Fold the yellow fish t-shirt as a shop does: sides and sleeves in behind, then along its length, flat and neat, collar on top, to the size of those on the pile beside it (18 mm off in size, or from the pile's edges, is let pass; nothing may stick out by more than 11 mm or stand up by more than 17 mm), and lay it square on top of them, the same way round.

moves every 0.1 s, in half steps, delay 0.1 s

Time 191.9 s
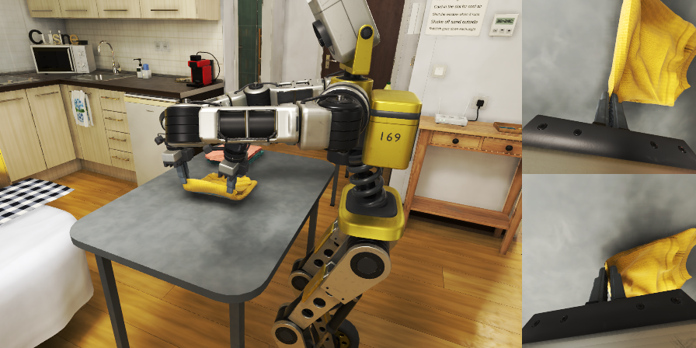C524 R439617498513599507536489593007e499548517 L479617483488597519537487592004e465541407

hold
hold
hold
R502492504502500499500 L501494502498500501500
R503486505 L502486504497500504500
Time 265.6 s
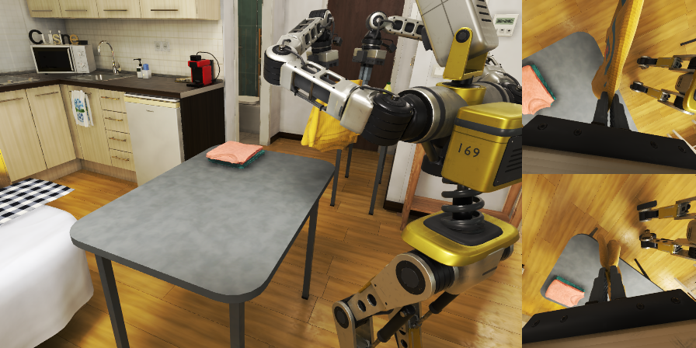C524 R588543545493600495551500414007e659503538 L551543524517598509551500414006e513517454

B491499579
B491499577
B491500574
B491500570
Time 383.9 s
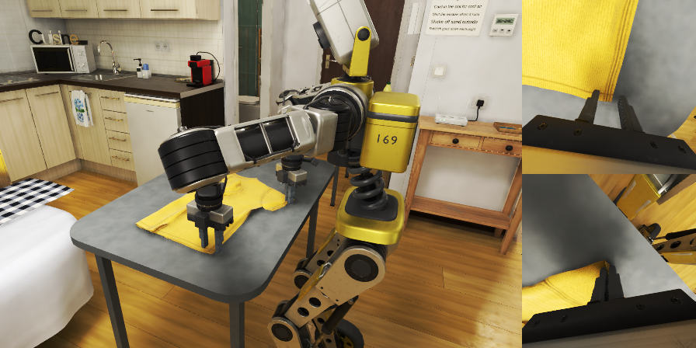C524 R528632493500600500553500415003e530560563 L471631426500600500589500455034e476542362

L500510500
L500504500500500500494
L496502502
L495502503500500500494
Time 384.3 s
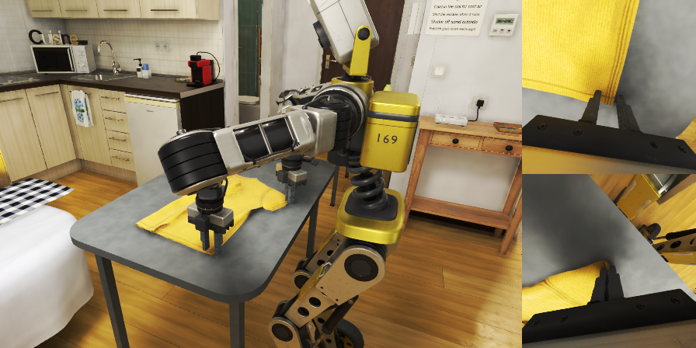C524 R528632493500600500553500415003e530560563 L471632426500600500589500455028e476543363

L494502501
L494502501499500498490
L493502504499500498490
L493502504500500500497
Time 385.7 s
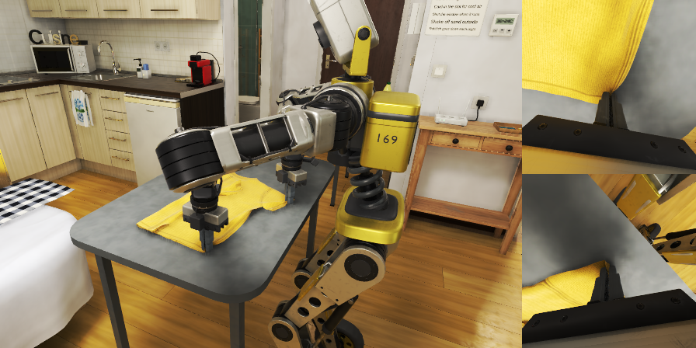C524 R528632493500600500554500416003e530560564 L467632427500600500589500454002e475542364

R488478506500494500500e496474505 L495490503
R488476506500492500500 L494488501
R486474507500490500500 L494488501
R484474508500490500500 L495488503
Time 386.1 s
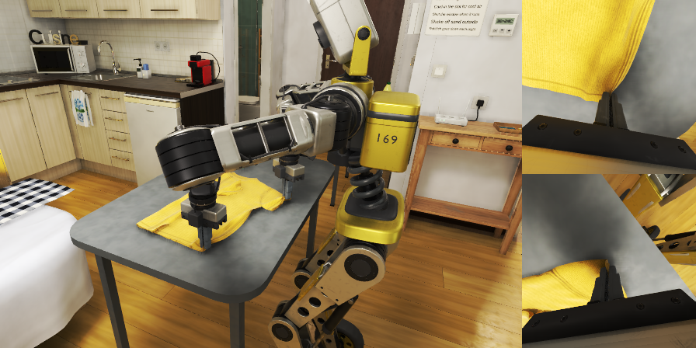C524 R525627495500600500559500419003e530554565 L466630428500600500589500455002e475542364

R482472509500490500500 L493486504
R480472510500490500500 L491486505
R478470514500488500500 L489486505
R475470513500488500500 L489488505
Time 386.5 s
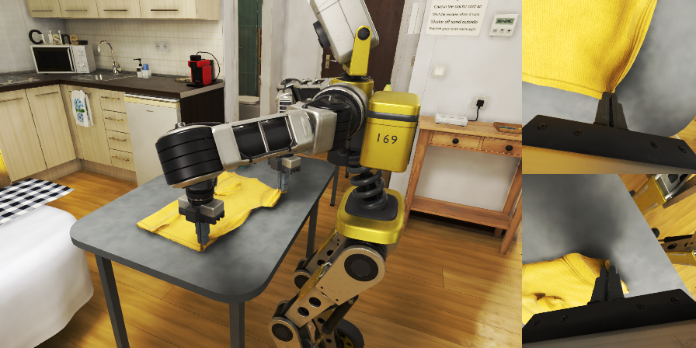C524 R521620497500600500565500424003e531548567 L464627429500600500589500455002e475540364

R475470513500488500500 L489488505
R471470515500486500500 L489486505
R469468518500484500500 L488486506500502500500
R467466519500484500500 L484486508
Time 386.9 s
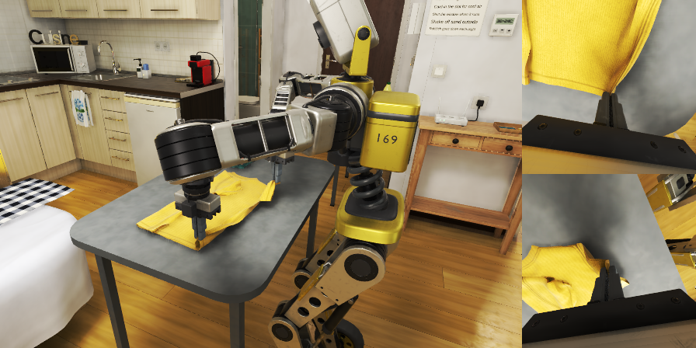C524 R515614501500600500573500431003e532543569 L462624430500600500589500454002e474539365

R465466520500484500500 L482486509
R461464520500482500500 L482484509
R460466523500482500500 L483486511500502500500
R460470523500482500500e506474504 L481488512
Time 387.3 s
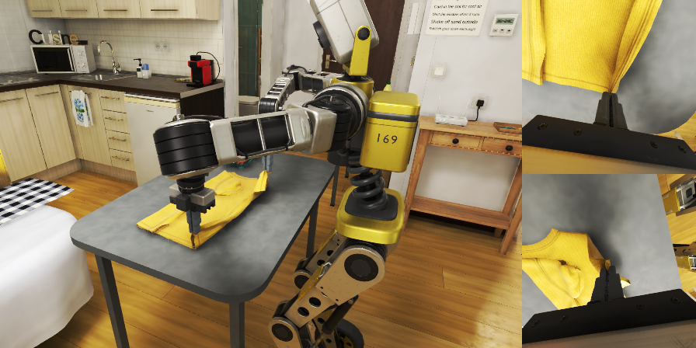C524 R507606505500600500581500441003e534537571 L458620432500600500588500453002e473538367

R460478523500480500500 L480492510
R458486524500480500500 L480494510
R458498524502482504500 L480500510500502500500
R458508524503484505500 L482504509501502502500
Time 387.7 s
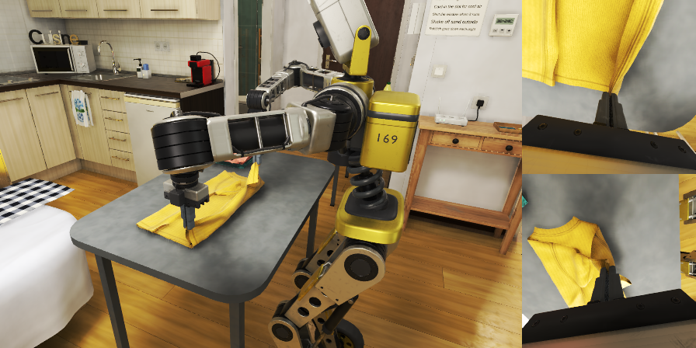C524 R498603510500600500588500453003e535535571 L454619434500600500588500453002e471538370

R459516521505484506500 L482508509502502504500
R459522521505482506500 L482510509
R462526522504482507500 L485512510502500504500
R463530524503484505500 L484514508502500504500
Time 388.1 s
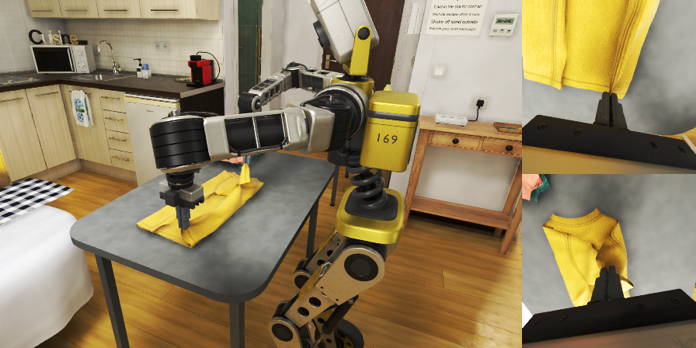C524 R489607515495600503594505465003e534537570 L450621436498600501588502452002e470539372

R463530521503484505500 L486514507502502504500e494500510
R466528517504484507500 L486514507502502504500e494500510
R471528517503486505500 L488512506e494504510
R472526516505486504500 L489512505501500502500e495504507
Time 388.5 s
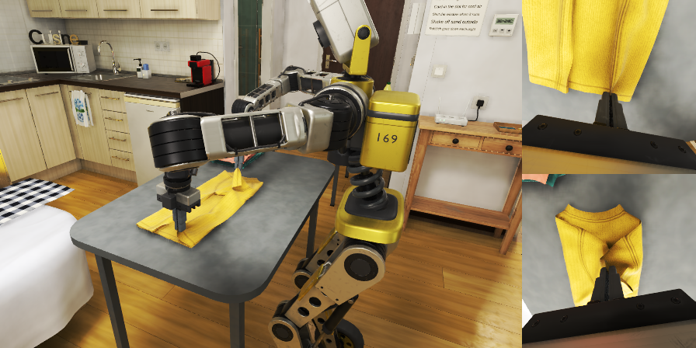C524 R482614520491600505597509476003e533540569 L447624438496600502587505451002e468539374

R473526514505486504500 L489510505
R477526512504488503500 L491510505501502502500
R480526513502488504500 L491510505
R480526513502488504500 L491512505501500502500
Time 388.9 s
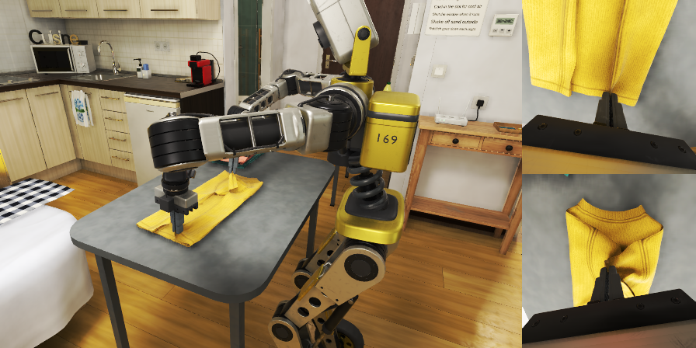C524 R476619522488599506598512486003e531543568 L445627439495600503587506450002e468540376

R480526510504490503500 L494512505501500502500
R482524509504490503500 L493510504501502502500
R487522509502490504500 L493508504501502502500
R488522508501492502500 L495508503501500502500
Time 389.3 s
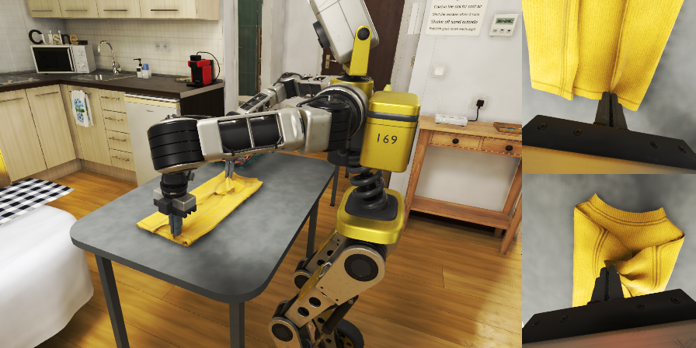C524 R472625524486599507599515494003e530545567 L443629440494600503586507450002e467541377

R488520508503492501500 L495508503501500502500
R489518505503492501500 L496508502
R495510503501496502500 L498504501
hold
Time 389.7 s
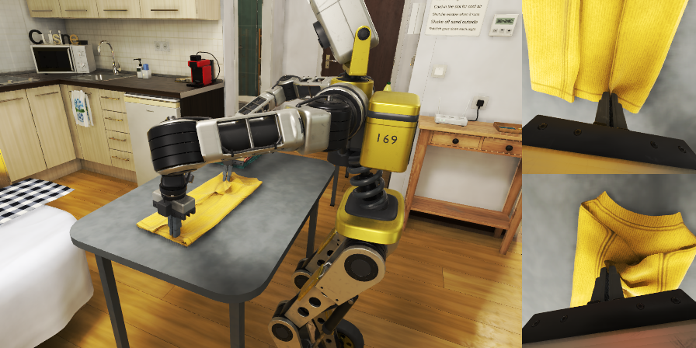C524 R471628526485599508599515499003e529547566 L443630440493600504586508450002e467542378

R500500500
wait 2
L496500502
R499502498500500500510 L494498501
R499502498498500501509 L492496502497500499500
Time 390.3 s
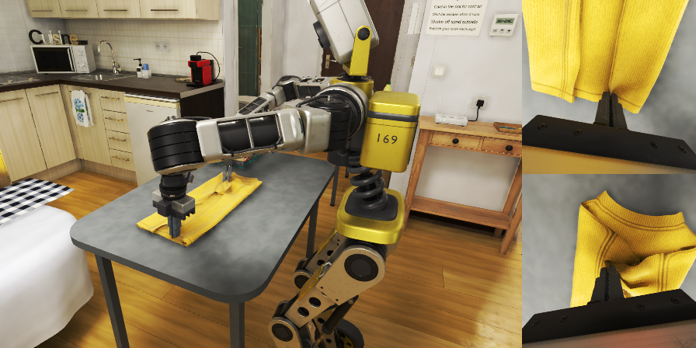C524 R471628526485599508599515499003e529547566 L442630441493600504586508450002e467542378

R500502500498500501515 L490496503496500497500
R498500501500500500500 L491500505
R494500501 L492502502499500498500
R485498501 L492504502
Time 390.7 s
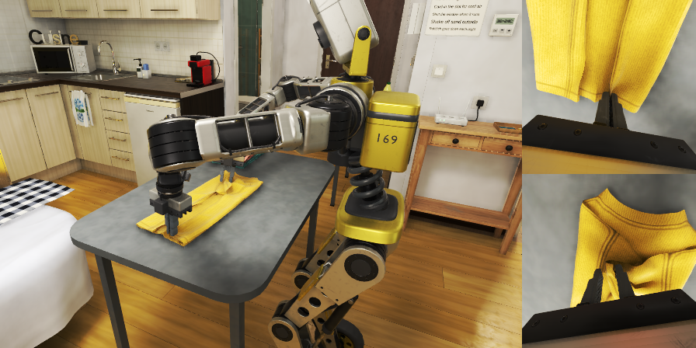C524 R470629526485599507599516499024e529548566 L440630441494600502586506450002e466542380

R479498502 L492504502
R477496503
R479492504
R487486502
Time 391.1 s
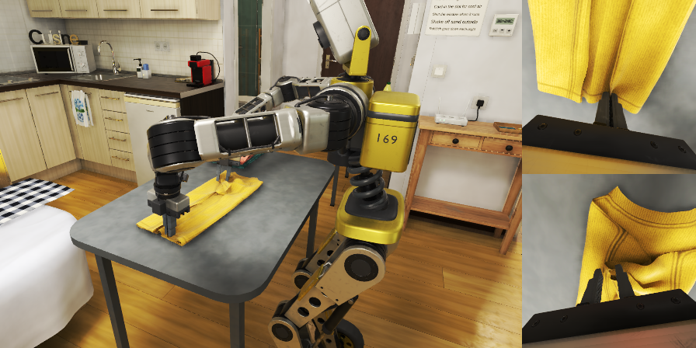C524 R466628526485599507599515499024e527548564 L439630441495600502586505450002e465542381

R496478502499500498497
R502472504498500496500
R505468504498500496494e503476505
R509466504497498495500
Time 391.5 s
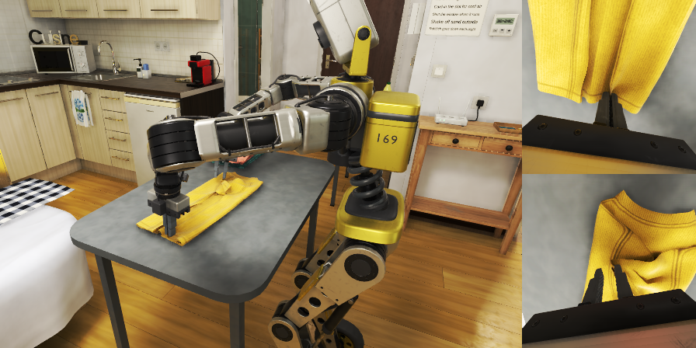C524 R465622527486599506599514498015e527544564 L439630441495600502586506450002e465542381

R514466506498496492495
R522470507497494490500
R530472507495494491497
R535476507496496493500
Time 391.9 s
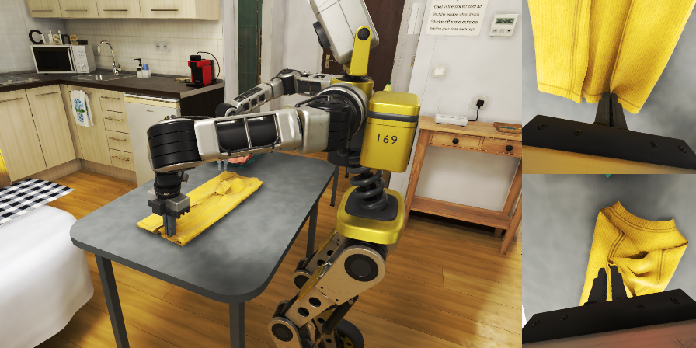C524 R469616528492600504600508502003e530540567 L439630441495600502586506450002e465542381

R538482508498496492495
R532486506499496494500
R527490504498496496500
R517496503
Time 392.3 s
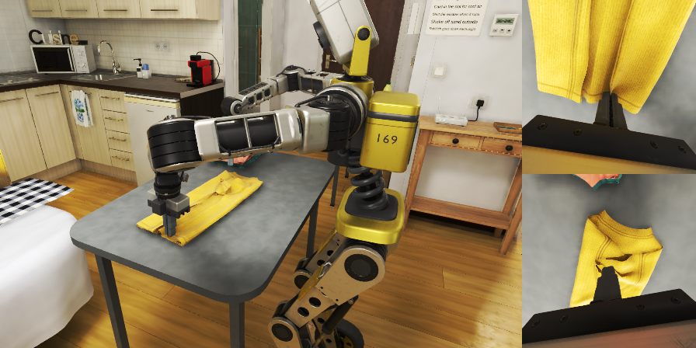C524 R476612529496600502600504505000e535538571 L439630441495600502586506450002e465542381

R505500502499500498500
R500500500
hold
R501502497 L500500500500500500510
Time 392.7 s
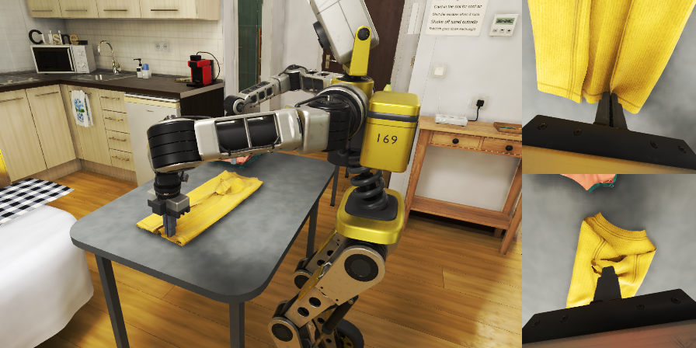C524 R478612530497600501600503505000e535538571 L439630441495600502586506450002e465542381

R509508487500494500500
R515514472499490498500 L500502500502500499512
R521520462499486498500
R525526456499482498500 L498500501
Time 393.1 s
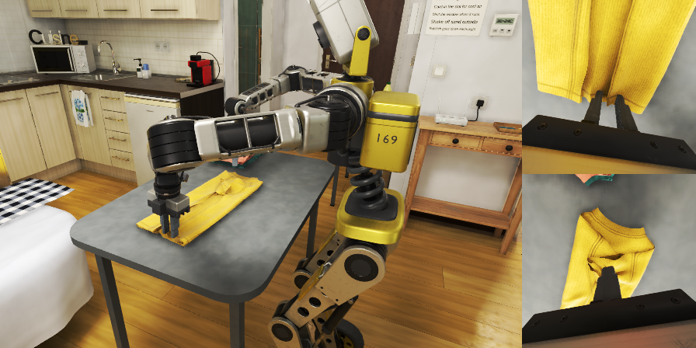C524 R480614526498600501599502510000e534540570 L439630441495600502586506450024e466542380

R523530457501480497500 L493500504
R518532461500478496500 L488500506
R509532469498480496500 L484500508
R498530479499484498500 L484498508500500500503
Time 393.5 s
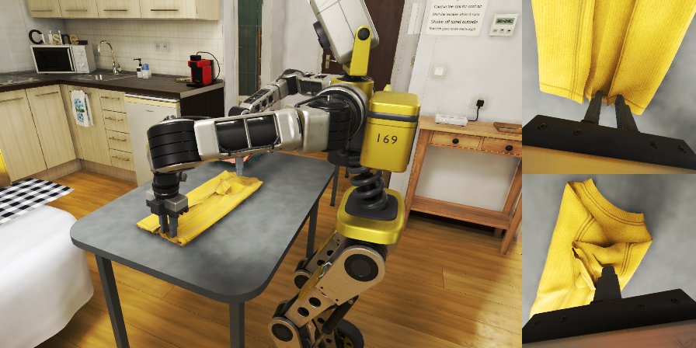C524 R484620517500600500597500525000e530543567 L437630442495600503586505450024e465543382

R493528486500488500500 L486494507
R491526491500492500500 L488492506
R494522496500496500500 L492486502500500500497
R493516499500496500500 L497478499
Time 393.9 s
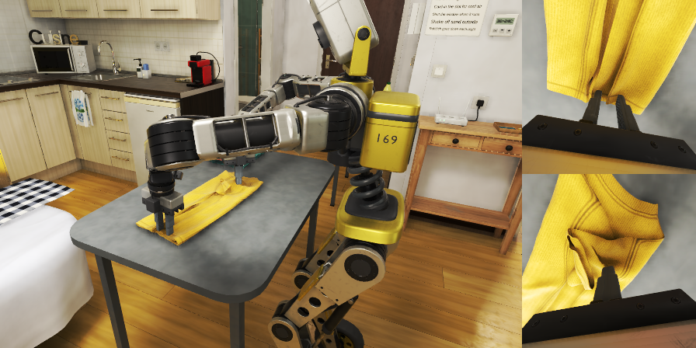C524 R483627514500600500594500533000e528547564 L434629444495600503586505450024e464542383

R491508496 L501468497
R488502495 L500464496
R486500494 L500464491
R484500490 L499462489499498498500
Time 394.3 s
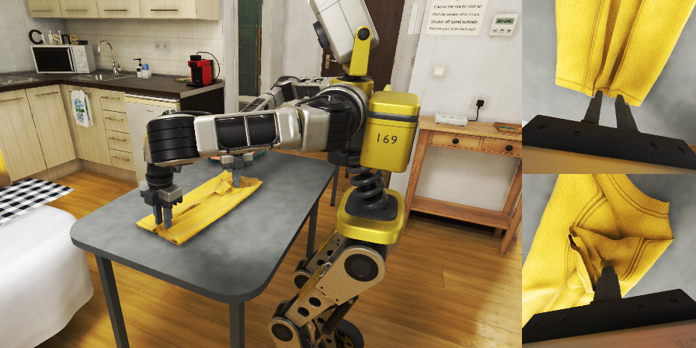C524 R481628513500600500594500534000e526548563 L434622443495600503586505450024e465539381

R480500488 L500462482498498496503
R478500489 L498464474498498496500
R478500487 L496468466498498496500e512480476
R476500488 L496470462498498496500
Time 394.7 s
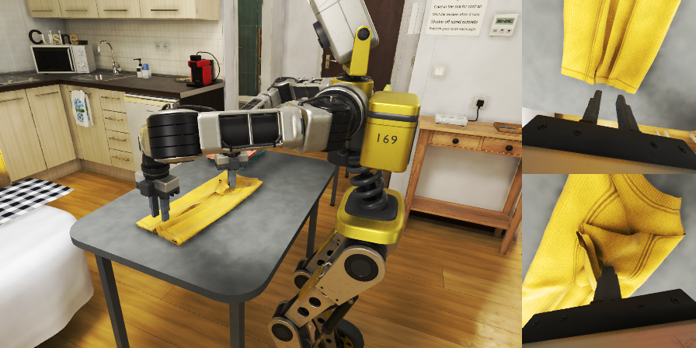C524 R476628511501600500594499534000e523548559 L434614438497600502587503451027e468536376

R473500487 L495474460498498496500
R473502487 L495480460498498496500
R473502487 L493486465
R473502487 L495490473499498498500
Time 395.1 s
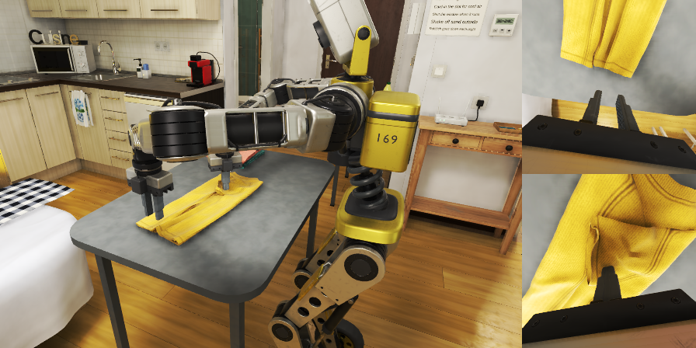C524 R471628508500600500594499534000e519549554 L433609430499600501588501452027e471534370

R476502488 L498494483
R478502489
R479502490
R482502491
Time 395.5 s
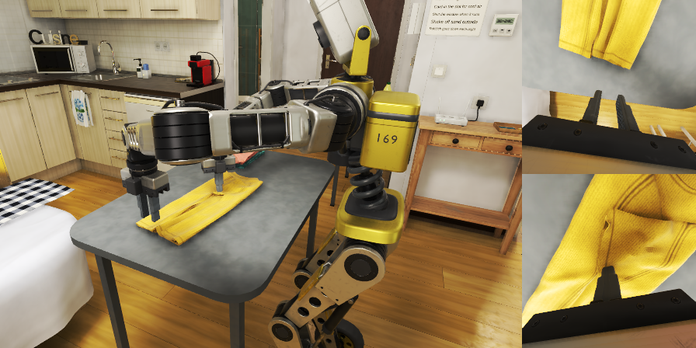C524 R466629505501600500594499534000e516550550 L432608427500600500588500453027e471534369

R485500492
R488498495
R494486496
R497472499
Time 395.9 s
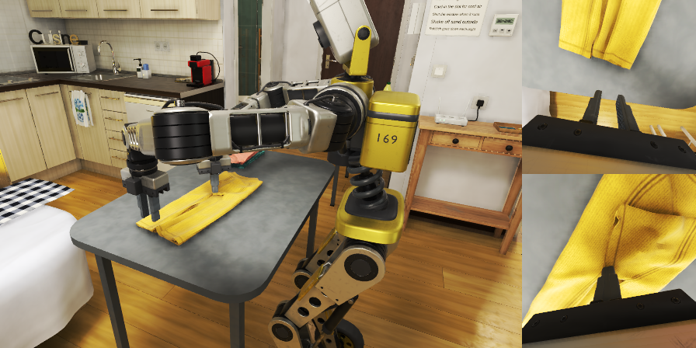C524 R463628504501600500594499534000e515550548 L432608427500600500588500453027e471534369

R498460501
R501456502500504500500
R507454505500510500500
R515456512500516500500
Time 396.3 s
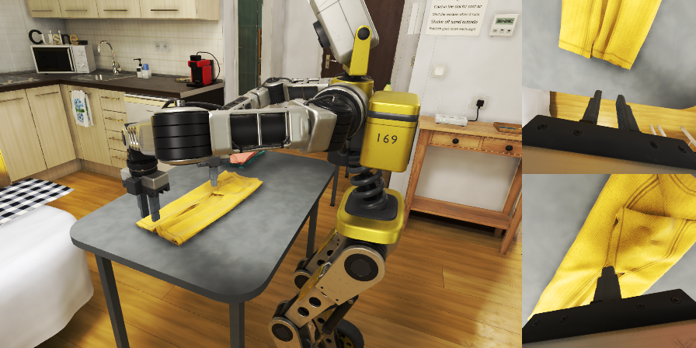C524 R463620504500600500595500532000e516545550 L432608427500600500588500453027e471534369

R525460523500520500500
R536464531500520500500e528470542
R541470535500520500500e535474547
R544476538499518498500e539482545
